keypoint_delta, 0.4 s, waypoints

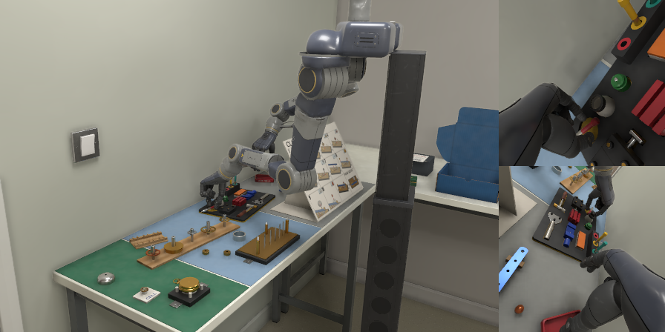R 75 578 1867, 0 100 0, -64 0 -77, 95, tips 15 -8 124, 24 102 125, 6 102 125, -10 40 66, -21 39 59. L -124 640 1572, -13 98 -14, 74 0 -68, 9, tips 15 -30 124, 15 -65 126, 7 -43 74, -10 -40 66, -22 -39 59. Base. Camera 666, 0 30 95, 100 -2 0

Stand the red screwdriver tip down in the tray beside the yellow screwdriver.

R500500500t500500500i500500500m500499500r500501499l500500500 L518514520457480459463480453t500499500i500502500m500500500r500500500l500500500 B500500500
